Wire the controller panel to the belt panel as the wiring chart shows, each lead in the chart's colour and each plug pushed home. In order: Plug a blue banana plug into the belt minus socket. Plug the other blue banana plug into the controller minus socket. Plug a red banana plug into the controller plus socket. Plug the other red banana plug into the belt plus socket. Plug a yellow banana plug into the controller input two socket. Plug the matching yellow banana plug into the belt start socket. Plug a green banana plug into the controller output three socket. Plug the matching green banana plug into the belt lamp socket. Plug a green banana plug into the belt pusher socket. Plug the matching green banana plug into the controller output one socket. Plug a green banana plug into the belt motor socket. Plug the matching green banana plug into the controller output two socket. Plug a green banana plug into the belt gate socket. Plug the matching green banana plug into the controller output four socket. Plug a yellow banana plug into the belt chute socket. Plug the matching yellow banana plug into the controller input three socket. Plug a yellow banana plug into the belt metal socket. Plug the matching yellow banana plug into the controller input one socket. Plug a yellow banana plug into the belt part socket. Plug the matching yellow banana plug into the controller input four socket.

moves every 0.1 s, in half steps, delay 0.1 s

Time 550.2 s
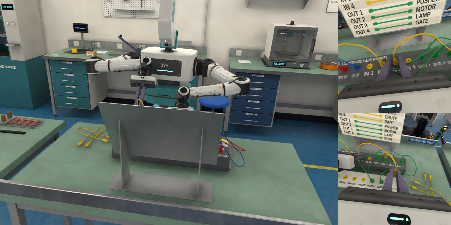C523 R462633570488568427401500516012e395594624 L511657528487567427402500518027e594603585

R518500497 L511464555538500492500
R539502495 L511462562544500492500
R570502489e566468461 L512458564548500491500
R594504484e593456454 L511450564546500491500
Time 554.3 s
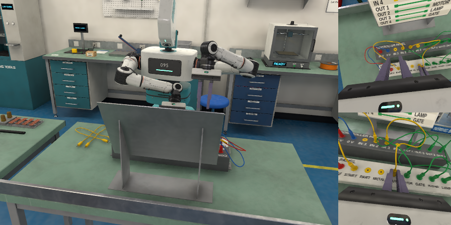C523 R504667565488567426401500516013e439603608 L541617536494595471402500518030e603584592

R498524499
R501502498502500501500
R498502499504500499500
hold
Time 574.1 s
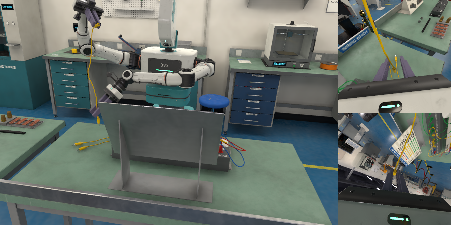C523 R421533557542541419576533556013e382571646 L405643568434564461450500586039e524598584

L513502485
L509502490
L504502493
hold
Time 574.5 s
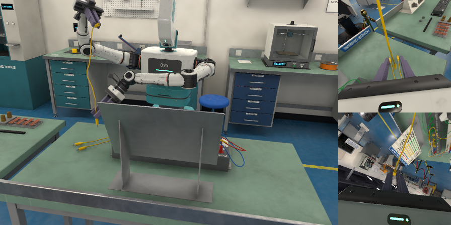C523 R421533557542541419576533556013e381571646 L406643565434564461450500586039e526598583

L501500498
hold
hold
hold
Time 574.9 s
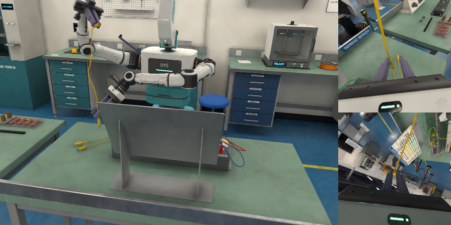C523 R421533557542541419576533556013e381571646 L407643565434564461450500586039e526598583

hold
hold
hold
hold
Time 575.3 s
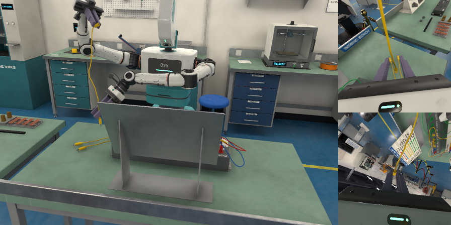C523 R421533557542541419576533556013e381571646 L407643565434564461450500586039e526598583

hold
hold
hold
hold
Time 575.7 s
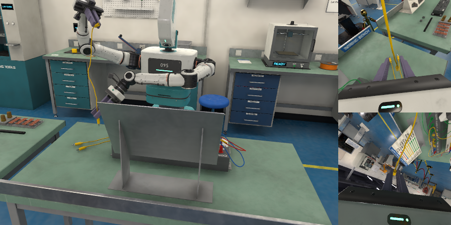C523 R421533557542541419576533556013e381571646 L407643565434564461450500586039e526598583

hold
hold
hold
hold
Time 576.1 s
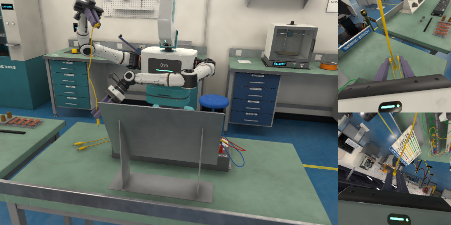C523 R421533557542541419576533556013e382571646 L407643565434564461450500586039e526598583

hold
hold
hold
L505506504500500500487
L509514505
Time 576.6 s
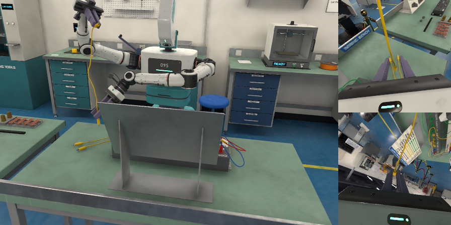C523 R421533557542541419576533556013e382571646 L407643565434564461450500586039e526598583

L514524508
L518530511
L516526509
L511518505
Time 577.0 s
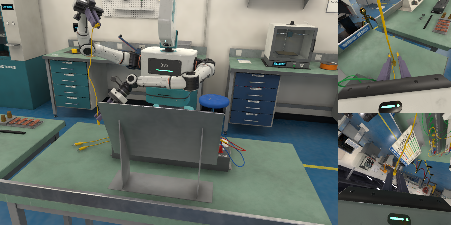C523 R421533557542541419576533556013e381571646 L410649567434564461450500586026e528600582

L505510504
hold
hold
L500500500500500500475
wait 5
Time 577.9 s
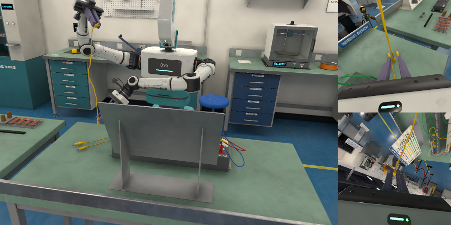C523 R421533557542541419576533556013e381571646 L411650568434564461450500586026e529602582

hold
hold
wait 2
R498502501
R493504502 L502498499
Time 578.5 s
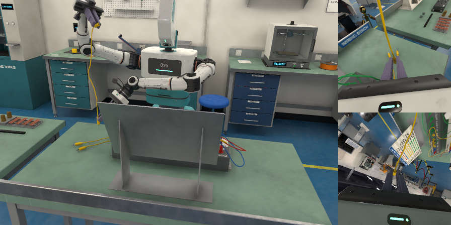C523 R421533557542541419576533556013e381571646 L411650568434564461450500586012e529602582

R488508505 L514494494
R485512508 L536488485
R483514508 L565478471e565478477
R481514507 L589468459
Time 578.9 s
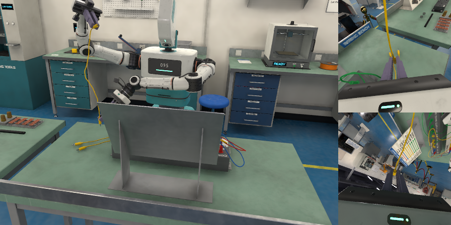C523 R418535558542541419576533556013e379573648 L416648566434564461450500586012e537600579

R483512508 L601464455
R483516509 L605464454
R483526509 L606462452e609474497
R481538507 L605462454e611474505
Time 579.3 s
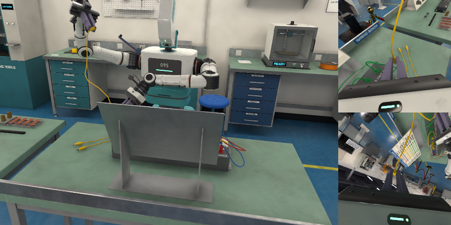C523 R414538560542541419576533556013e377575650 L436642557434564461450500586012e555596576

R484566504 L600462456e600478513
R486594504 L595464459e592482519
R488612505 L583462464e579484521
R488618505 L573462471e569488522
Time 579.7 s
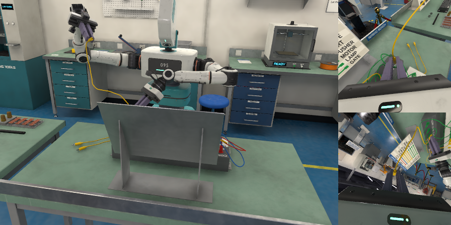C523 R411552561542541419576533556013e371586656 L458633548434564461450500586012e578592579

R491620504502498501500 L566464475e556484523
R494618505501496504500e484544570 L563466477
R508602507496494513500 L563466479
R527582508492490527500 L565468477502496501500
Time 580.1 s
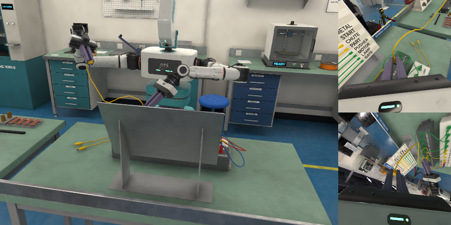C523 R409578562542541419575534557013e366599671 L473625542434564461450500586012e591589584

R549562510488484540500 L574480474502488499500
R564546510485478552500 L586494469502478499500
R569540512484476556500 L602510465503464497500
R573538513484474556500 L613522462503454497500
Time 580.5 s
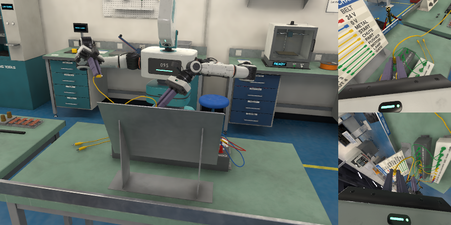C523 R418592564539545420555559560012e365602676 L489621537438565456442499582012e602589590

R573538513486474556500 L616528461502450499500e549506539
R571538513486474556500 L616532461502450499500
R571538513486472556500 L611536464500450500500
R571540513488470555500 L603546468499450502500
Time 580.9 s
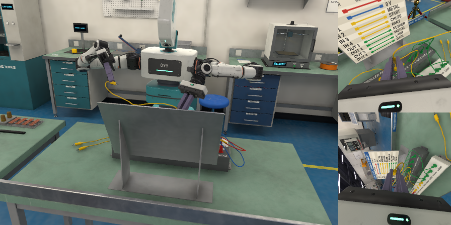C523 R436602567533552421506582557012e367602666 L518627528460566437415498552012e614592600

R571538513488470555500 L585562473497452503500
R571538513488470555500e525488436 L566578480495458503500
R571538513488470555500 L541578487496470501500
R571538513491470554500 L521568494498482501500e494516492
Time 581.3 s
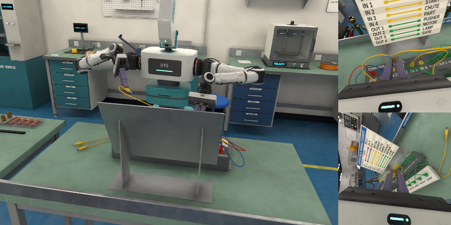C523 R450609570529557423465581546012e371601655 L534640523479564426403497524012e617596602

R571538513491468554500 L509552498
R571538513492466554500 L502538501
R571538513493466552500 L500522500
R571538513493466552500 L500508500
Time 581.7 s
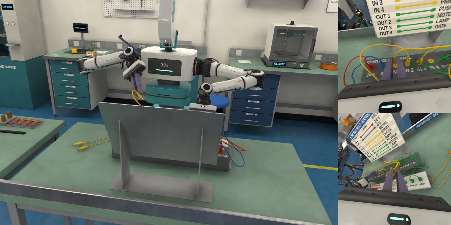C523 R466618573523562425425561527012e380597639 L536652522485563424401497516012e616600601

R571538515493464552500e569466435
R569538514496464551500e574464440 L499500502
R565538513497466547500e573466449
R557536511498468543500e569474458
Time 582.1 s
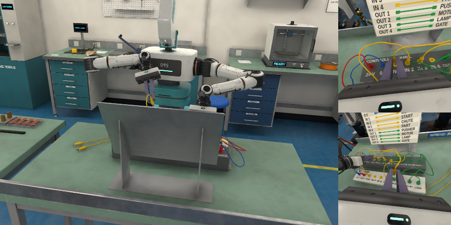C523 R481626576517566427404527501013e395591624 L537653522485563424401497517012e616600601

R540530507499476533500
R524520505501486519500
R512510503500492508500
hold
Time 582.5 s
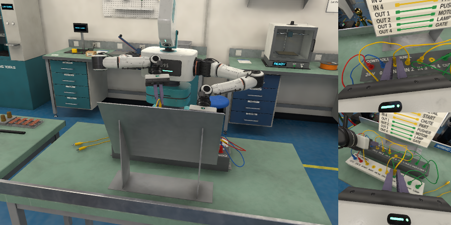C523 R491632577513569429401502483013e407587617 L536653522485563424401497517012e616600601

hold
R500500500500500500500
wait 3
L501500498
hold
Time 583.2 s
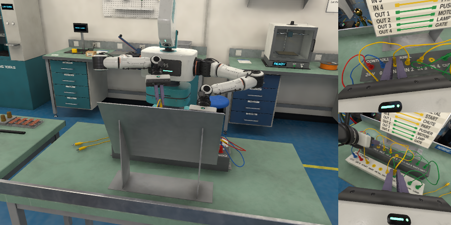C523 R491633578514569429402500482013e407587617 L536653522485563424401497517012e616600601

L501500498
hold
L500506500
L500510500
L500512500
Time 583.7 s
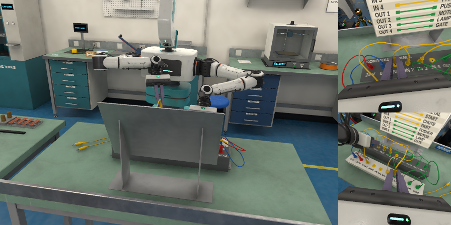C523 R491633578514569429402501482013e407587617 L537653522485563424401497517012e616600601

L500512500
L500514500
L500514500
L500516500
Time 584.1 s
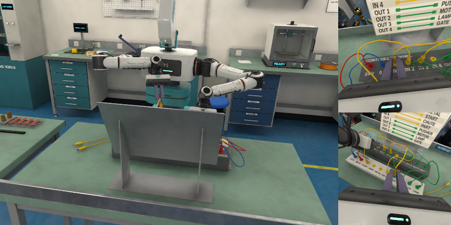C523 R491633578514569429402500482013e407587617 L537655522485563424401497517012e616601601

L500516500
L500518500
L500522500
L500524500
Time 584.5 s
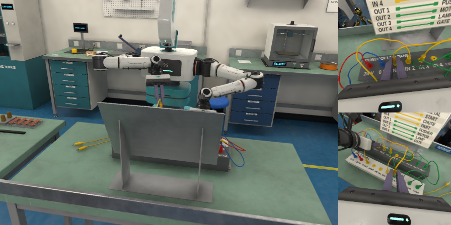C523 R491633578514569429402500482013e407587617 L537656522485562423401497517012e616602601

L500528500
L500526500
L500532500
L501504496500500500500
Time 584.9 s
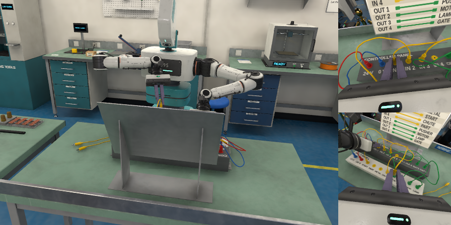C523 R491633578514569429402500482013e407587617 L537657522485561422401497517012e615603601

L501504498504500499500
hold
hold
hold
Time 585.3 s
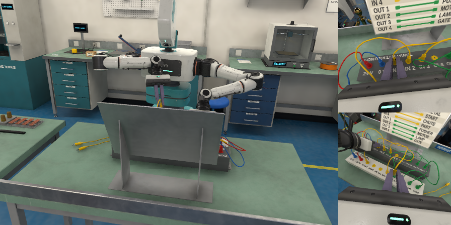C523 R491633578514569429402501482013e407587617 L537657522485562423401497517012e615603601

hold
hold
L500504500502500501515
L500504500504500501500
hold
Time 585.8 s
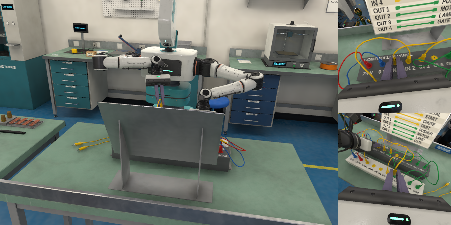C523 R491633578514569429402500482013e407587617 L536658522485562423401497517015e615603601

hold
hold
R510500495 L503496505502500499500
R523502484 L503492511509500498500
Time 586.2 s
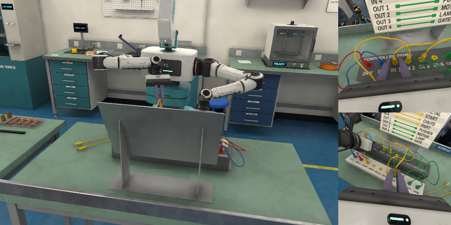C523 R491633578514569429402501482013e407587617 L536658522485563424401496517027e615603601

R546504470 L506484523516500496500
R571506456 L508474536524500495500
R579520450 L511468547533500493500
R574538453 L511464555540500491500
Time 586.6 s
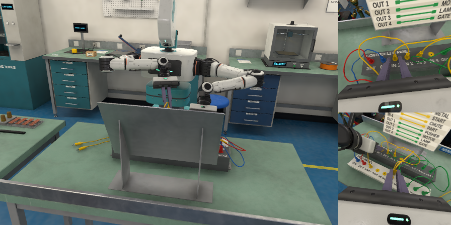C523 R503634570513569429402500482013e417587613 L538654528487574434401497516027e616599602

R559560463 L511460562545500490500
R546576472e545538488 L512456566548500491500
R530578482 L510446559542500492500
R515572490 L507430542531500493500e476460483
